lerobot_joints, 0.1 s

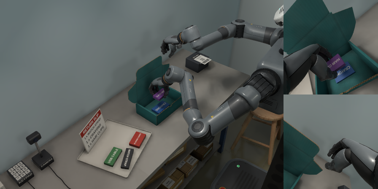R joints 79 29 -66 97 34 -91 82, 640 62 275, 21 -3 -98, 97 -7 22, 23, tips 17 27 124, 25 66 125, 6 66 125, -14 67 121. L joints 24 59 -33 121 36 -72 49, 574 220 117, 1 -1 -100, -100 8 -1, 42, tips 16 -16 124, 26 -74 124, 6 -74 125, -15 -73 121. Torso joints 658. Camera -162 1241 1165, 50 -58 -64, -78 -62 -4
{"right_j1.pos": 78.8, "right_j2.pos": 29.0, "right_j3.pos": -65.6, "right_j4.pos": 96.7, "right_j5.pos": 34.3, "right_j6.pos": -91.0, "right_j7.pos": 82.4, "right_grip.pos": 24, "right_thumb_x.pos": 17.0, "right_thumb_y.pos": 26.9, "right_thumb_z.pos": 124.2, "right_index_x.pos": 25.2, "right_index_y.pos": 65.9, "right_index_z.pos": 124.9, "right_middle_x.pos": 5.6, "right_middle_y.pos": 66.3, "right_middle_z.pos": 125.1, "right_ring_x.pos": -14.4, "right_ring_y.pos": 66.9, "right_ring_z.pos": 120.7, "left_j1.pos": 24.5, "left_j2.pos": 59.1, "left_j3.pos": -33.3, "left_j4.pos": 120.7, "left_j5.pos": 36.3, "left_j6.pos": -71.9, "left_j7.pos": 48.9, "left_grip.pos": 43, "left_thumb_x.pos": 16.5, "left_thumb_y.pos": -16.3, "left_thumb_z.pos": 123.6, "left_index_x.pos": 26.0, "left_index_y.pos": -74.5, "left_index_z.pos": 124.5, "left_middle_x.pos": 5.6, "left_middle_y.pos": -74.1, "left_middle_z.pos": 124.6, "left_ring_x.pos": -14.9, "left_ring_y.pos": -73.4, "left_ring_z.pos": 121.3, "t1.pos": 658.0}

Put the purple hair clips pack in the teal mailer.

{"right_j1.pos": 78.9, "right_j2.pos": 28.9, "right_j3.pos": -65.7, "right_j4.pos": 96.5, "right_j5.pos": 34.3, "right_j6.pos": -91.0, "right_j7.pos": 82.4, "right_grip.pos": 24, "right_thumb_x.pos": 16.9, "right_thumb_y.pos": 27.0, "right_thumb_z.pos": 124.2, "right_index_x.pos": 25.3, "right_index_y.pos": 65.8, "right_index_z.pos": 124.9, "right_middle_x.pos": 5.6, "right_middle_y.pos": 66.2, "right_middle_z.pos": 125.1, "right_ring_x.pos": -14.6, "right_ring_y.pos": 66.4, "right_ring_z.pos": 120.7, "left_j1.pos": 22.4, "left_j2.pos": 57.2, "left_j3.pos": -35.7, "left_j4.pos": 117.7, "left_j5.pos": 32.3, "left_j6.pos": -68.2, "left_j7.pos": 48.8, "left_grip.pos": 28, "left_thumb_x.pos": 17.0, "left_thumb_y.pos": -26.8, "left_thumb_z.pos": 121.8, "left_index_x.pos": 26.1, "left_index_y.pos": -68.8, "left_index_z.pos": 123.6, "left_middle_x.pos": 5.6, "left_middle_y.pos": -70.9, "left_middle_z.pos": 124.0, "left_ring_x.pos": -14.9, "left_ring_y.pos": -71.5, "left_ring_z.pos": 120.8, "t1.pos": 658.0}
